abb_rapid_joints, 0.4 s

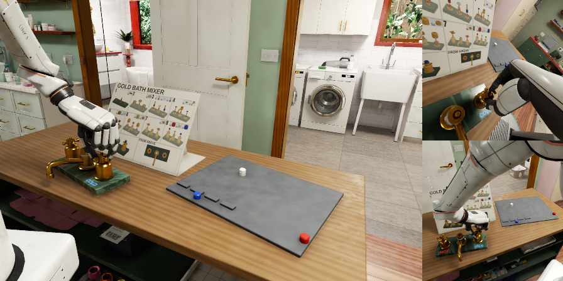R joints -18 24 111 -62 74 110, 567 21 104, 1 0 -100, 5 -100 0, 13, tips 20 40 177, 23 86 178, 10 64 89, -15 61 79, -31 60 72. Torso joints 547. Base. Camera -191 -369 464, 93 6 -36, 8 -100 2
MoveAbsJ [-17.8,23.8,110.8,-61.7,74.1,109.7], vmax, fine, tool0;
g_MoveTo 13.5;
Set_thumb [20.0,40.1,176.5];
Set_index [22.8,85.7,178.0];
Set_middle [9.5,64.2,89.0];
Set_ring [-14.7,60.9,79.3];
Set_little [-31.3,59.6,72.3];
Set_torso [547.0];
Set_base [0.0,0.0,0.0];

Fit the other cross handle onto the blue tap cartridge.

MoveAbsJ [-17.8,21.0,110.1,-61.8,77.4,106.0], vmax, fine, tool0;
g_MoveTo 26.5;
Set_thumb [21.0,33.8,176.5];
Set_index [21.7,100.1,178.0];
Set_middle [9.1,62.4,98.5];
Set_ring [-14.6,57.7,87.5];
Set_little [-30.6,56.7,80.0];
Set_base [0.1,0.0,0.0];
